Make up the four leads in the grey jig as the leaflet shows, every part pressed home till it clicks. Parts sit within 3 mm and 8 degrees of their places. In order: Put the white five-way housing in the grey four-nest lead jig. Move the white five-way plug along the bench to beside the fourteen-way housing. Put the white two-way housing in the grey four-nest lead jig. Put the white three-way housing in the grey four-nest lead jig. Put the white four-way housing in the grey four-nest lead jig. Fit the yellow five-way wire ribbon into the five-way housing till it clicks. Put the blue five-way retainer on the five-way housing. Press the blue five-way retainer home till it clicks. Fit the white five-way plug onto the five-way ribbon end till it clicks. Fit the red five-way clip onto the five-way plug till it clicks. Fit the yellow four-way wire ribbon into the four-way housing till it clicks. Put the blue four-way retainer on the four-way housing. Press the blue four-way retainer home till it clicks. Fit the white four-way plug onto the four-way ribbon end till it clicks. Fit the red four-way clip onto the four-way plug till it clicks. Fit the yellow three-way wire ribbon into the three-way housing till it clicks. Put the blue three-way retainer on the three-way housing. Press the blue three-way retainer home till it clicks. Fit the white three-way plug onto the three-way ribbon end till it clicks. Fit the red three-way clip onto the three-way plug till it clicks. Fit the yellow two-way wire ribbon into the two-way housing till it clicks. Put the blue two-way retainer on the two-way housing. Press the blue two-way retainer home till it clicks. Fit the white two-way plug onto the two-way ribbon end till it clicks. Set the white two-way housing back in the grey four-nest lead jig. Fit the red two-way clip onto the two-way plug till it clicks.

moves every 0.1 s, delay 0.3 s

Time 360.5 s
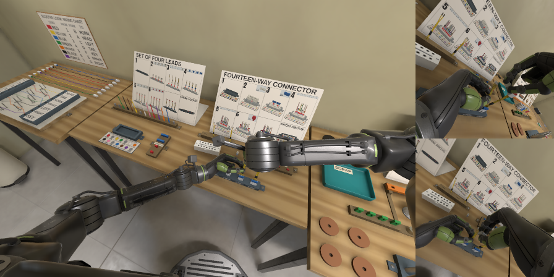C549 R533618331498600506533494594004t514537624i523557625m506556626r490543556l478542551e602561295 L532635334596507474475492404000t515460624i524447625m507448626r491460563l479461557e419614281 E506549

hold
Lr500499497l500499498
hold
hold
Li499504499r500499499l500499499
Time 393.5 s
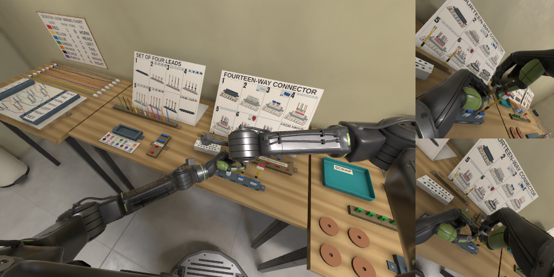C549 R532620332514599496533499594003t515539624i524557625m507557625r490543556l478542551e593561301 L532631334597505476475506403000t516460624i523448625m506449625r490459560l479459554e421616278 E506549

L500498500
hold
L500498499
hold
hold
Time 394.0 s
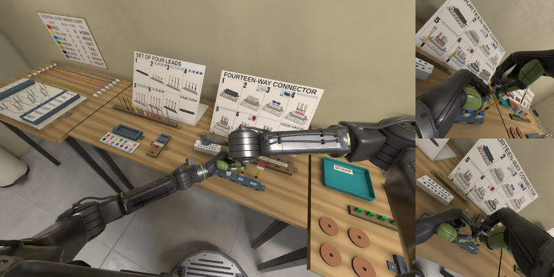C549 R532620332514599496533499594003t515539624i524557625m507557625r490543556l478542551e593561301 L532630334597505476475506403000t516460624i523448625m507449625r490457556l478458551e420616278 E506549

hold
R500499499
hold
L501498499
hold
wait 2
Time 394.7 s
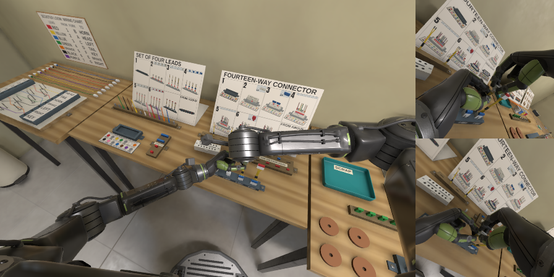C549 R532620332514599496533499594003t515539624i524557625m507557625r490543556l478542551e593561301 L532630334597505476475506403000t516460624i523448625m507449625r490457556l478458551e420616278 E506549

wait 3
R499499498t503515495i498492498m499492497 L500498498
L500497498
hold
hold
L500498499
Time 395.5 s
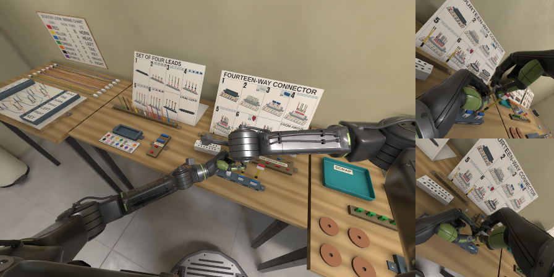C549 R532620332514599496533499594003t515539624i523557625m507557626r490543556l478542551e593561301 L532630333597505476475506403000t515460624i523448625m507449625r490457556l478458551e420616278 E506549

hold
hold
hold
hold
hold
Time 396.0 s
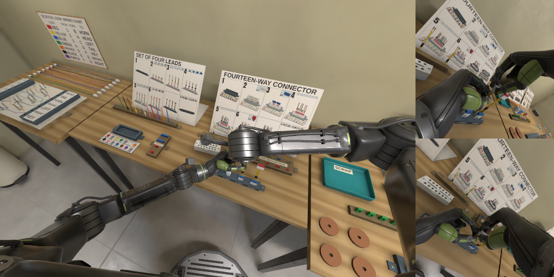C549 R532620332514599496533499594003t515538624i523556626m507556626r490543556l478542551e593561301 L532630333597505476475506403000t515460624i523448625m507449625r490457556l478458551e420616278 E506549

Rt503522490i498489495m499490495
Rt504527488i498487494m498487494
R500502498t504528487i498486494m498487493
R500505498m498486493
R500506498
R500506498
R500507498
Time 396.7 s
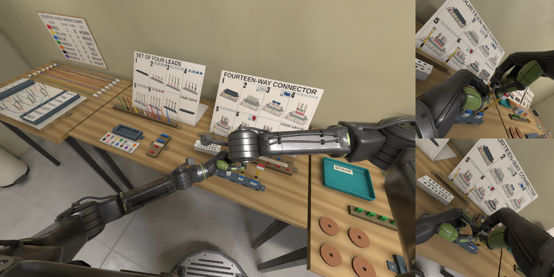C549 R532620332514599496533499594002t515539624i523556625m506556625r490543556l478542551e593561301 L532630333597505476475506403000t515460624i523448625m507449625r490457556l478458551e420616278 E506549

R500508498
R500509498
R500510497
R501510497t503526488i498488495
hold
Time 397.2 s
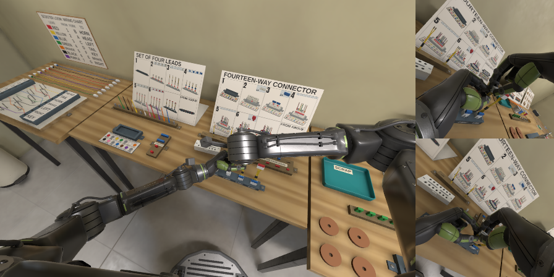C549 R532622332514599497533498594002t515539624i523556625m505555625r490543556l478542551e592562301 L532630334597506476475506403000t514460624i523448625m507449625r490457556l478458551e420616278 E506549

Lt502486495i499504498
hold
R501503498
R501500498e498496501 Lt505486495m499508496
R500498498e499496501
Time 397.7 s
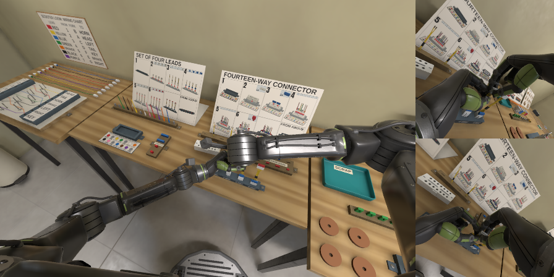C549 R532623332514599497533498594002t515538624i523556625m505555625r490543556l478542551e592563301 L532630334597506476475506403000t512460624i523448625m507449625r490457556l478458551e420616278 E506549

R500498498
hold
hold
R500501499
Lt505485495m498508496
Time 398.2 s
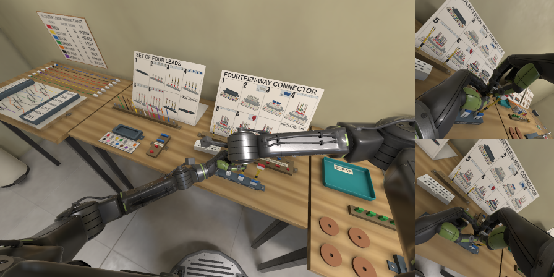C549 R532621332514599496533499594002t515539624i523556625m505555625r490543556l478542551e592561301 L532629333597505475475506403000t513460624i523448625m507449625r490457556l478458551e420616278 E506549

Rt503524489m501488494
Rt503521491i498491496m501489495
Rt502518493i498492497m500491496
Rt501517494i499493497
Rt501515495i499493498m499492497
Ri499494498
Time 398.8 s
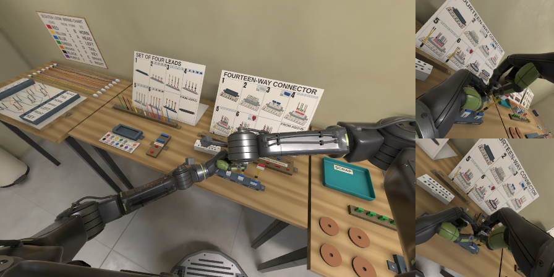C549 R532621332515599496533499594002t516538624i523556625m507555625r490543556l478542551e592561301 L532629333597505476475506403000t514460624i523448625m506449625r490457556l478458551e420616278 E506549

Rt501514495m500493497
Rt501516494i499493498m499492496 Lt505483493i499506498m500509495
Rt502520492i499491497m499490495 Lt505481492i499507497m500510494
Rt502521492 Lm499511494
R501500498501500503500 Lt505481492
R501500498503500506500 L500497499
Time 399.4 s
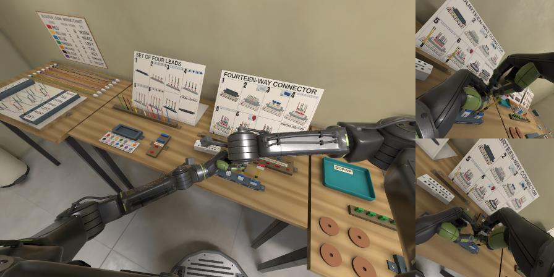C549 R532621332514599496533499594003t515538624i524556625m506555625r490543556l478542551e592561301 L532629333597505476475506403000t514460624i523448625m506449625r490457556l478458551e420616278 E506549

R502500498503500508500
R502500498503500508500 L500497499
R502500498503500507500 L500497499
R501500498502500506500 L500497500
R501500498501500504500
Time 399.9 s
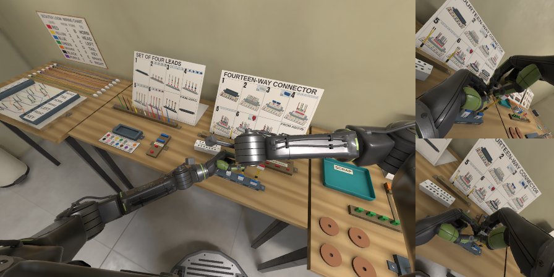C549 R532621332504600500533498594002t515538624i524556625m506555625r490543556l478542551e598562298 L532629333597505476475506403000t515460624i524448625m505449625r490457556l478458551e420616278 E506549

hold
hold
hold
R499500498t502517494i498492497m500491497
R499499498t501515495i498493498m500492497
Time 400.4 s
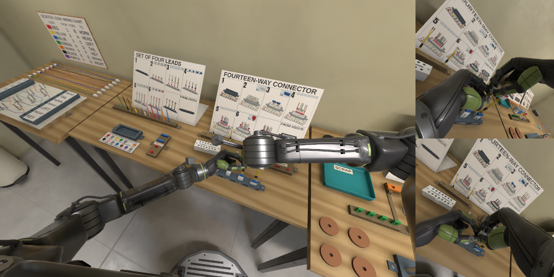C549 R532621332499600502533498594002t516538624i524556625m506555625r490543556l478542551e601563296 L532629333597505475475506403000t514460624i524448625m505449625r490457556l478458551e420616278 E506549

R499498499t501513496i498494498m500493497
R499497499t501512496
R499496499i499495498m499493497
R499495498t501511496m499494497
R498494499
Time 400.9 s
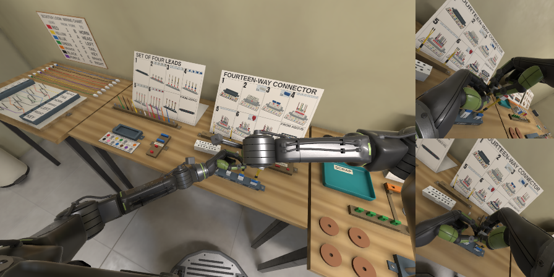C549 R532620332499600502533498594003t516538625i523557626m507555625r490543556l478542551e600562296 L532628334597505476475506403000t515460624i524448625m505449625r490457556l478458551e420616279 E506549

R499493499
Rt500510497m500495498
R500497499i499496498
hold
hold
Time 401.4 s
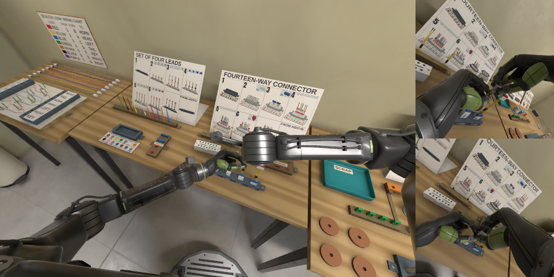C549 R532617332499600502533498594003t516538624i524557626m506555625r490543556l478542551e600561296 L532628334597505476475506403000t516460624i524447625m505449625r490457556l478458551e420616279 E506549

hold
Lt502481492i498508497
hold
hold
Ri500496499
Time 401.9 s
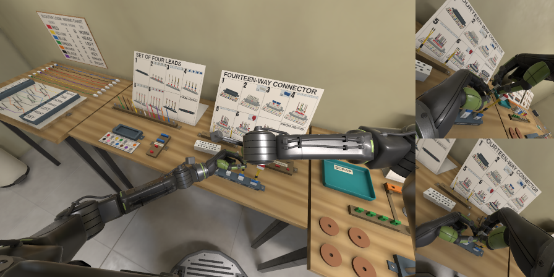C549 R532617332499600502533498594004t516537625i523557625m506556626r490543556l478542551e600561296 L532629334597505476475506403000t516460624i524447625m505449625r490457556l478458551e420616279 E506549

hold
L499499498t502486494i498505498m501508496
Rm499494497 L499501496t501489496i499504499m501506497
L499502496t501492497i499502499m501505497
L499501496t500494498m500504498
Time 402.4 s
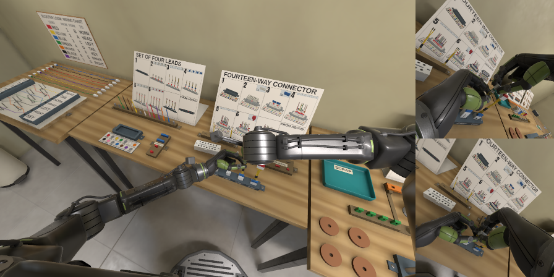C549 R532617332499600502533498594004t516538625i524557625m506556626r490543556l478542551e600561296 L532629334597505476475506403000t515459624i524447625m505449625r490457556l478458551e420616279 E506549

L499501497t500495498i500502499r500500501l501501501
L499500498t500496499i500502500m499504498r500501502
Lm499503498r500501503l501501502
Lt501497500m499503499r500501503l500501502
Lt501496499m500502499l500501502
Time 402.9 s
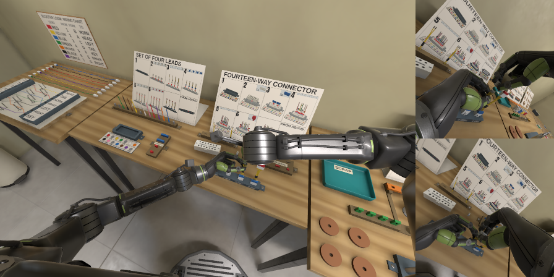C549 R532617332499600502533498594004t516538625i524557625m506555625r490543556l478542551e600561296 L531630332597505476475506403000t515461624i524447625m507449625r490458557l479459552e419616277 E506549

Lt501496499r500501502l500501502
Lt500498499i500501499m500501499r500500501l500500501
Lt499500500i500501500m499500500r500500499l500499499
Lt500502500i500498500m500498500
Lt500504500i500495500m500496500
Lt500510500i500489500m500488500r500500501l501501501
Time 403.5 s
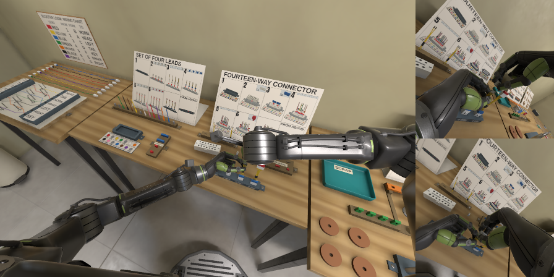C549 R532617332499600502533498594004t516538625i524557625m506555625r490543556l478542551e600561296 L531630332597505476475506403000t515462625i524447626m506448625r490459561l478460555e419616277 E506549

Lt500514500i500483500m500483500r500501503l501502503
Lt500510500i500488500r500502503l501501504
Lr500501503l500501504
Lr500500502l500500502
Lr500500502l500500502
Lr500500502
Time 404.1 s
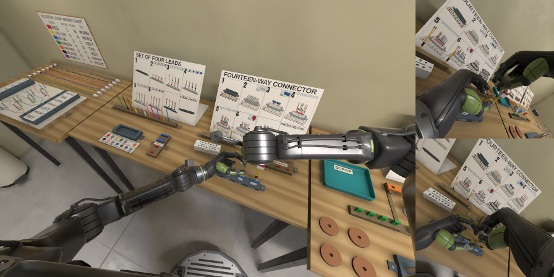C549 R532617332499600502533498594004t516538625i524557625m506555625r490543556l478542551e600561296 L531630332597505476475506403029t515475625i524431626m506432625r490460562l479461556e419616277 E506549

hold
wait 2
L500505499499500501500
L499511499498500501500
L499512499497500501500
L500510500497500501500
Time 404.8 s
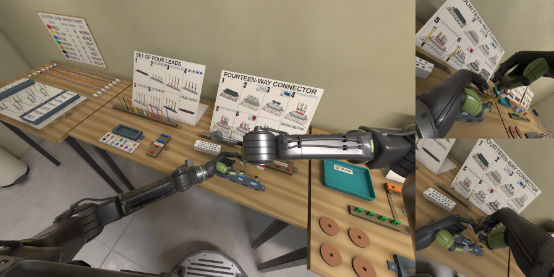C549 R532617332499600502533498594004t516538625i524557625m506555625r490543556l478542551e600561296 L531631332597506476475505403032t515477625i524430625m506429625r490460566l479461560e419616277 E506549

L500505500
hold
hold
L500499499
hold
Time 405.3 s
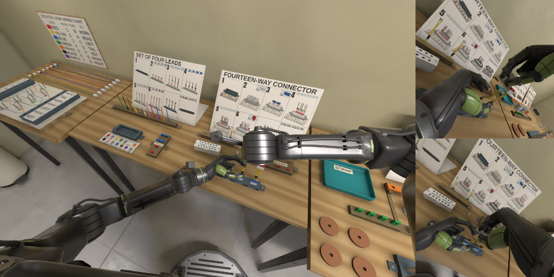C549 R532617332499600502533498594004t516538625i524557625m506555625r490543556l478542551e600561296 L531635332597506475475501403032t515477625i524430625m506429625r490460566l479461560e420617277 E506549

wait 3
Lt500494500i500505500m500505500
L500499500
L500499501t500494500i500506500m500505500
Rt499509497i499497499 L500499501t500495500i500506500m500505500
L501499501499501500500t500496500i500506500m500505500
Lt500495500i500506500m500505500
L500499500500500501500t500495500i500506500m500505500
Lt500495500i500506500m500505500
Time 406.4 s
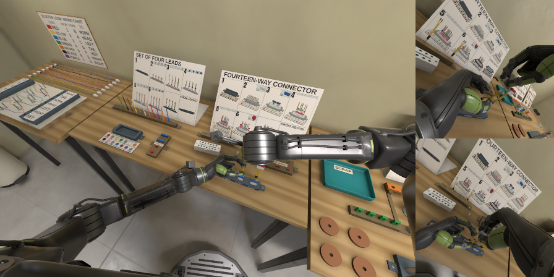C549 R532617332499600502533498594004t516537625i524557625m506555625r490543556l478542551e600561296 L531635333597506475475501403019t515470625i524437626m506436625r490460566l479461560e421617277 E506549

Lt500495500i500506500m500505500
Lt500499499i499503499m500501499
Lt501495498i499502499m500502499r500499500l500500499
L500500500t501491497i499502498m499503498r500499498l500500497
Lt501490497i499503499m499505498r500500497l501500497
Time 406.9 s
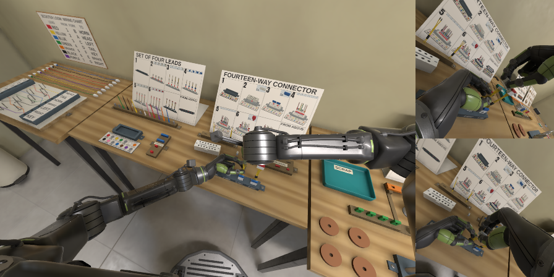C549 R532617332499600502533498594004t515537625i524557625m506555625r490543556l478542551e600561296 L531635333597507475475500403004t515463625i524446626m507443626r490460566l479461560e421616279 E506549

L500499499i499504498r500500497
Li499505498m500505498r500500497l501499498
Li499506498r500500497l501499498
Lr500500497l500500498
Lt500492497r500500497l500500498
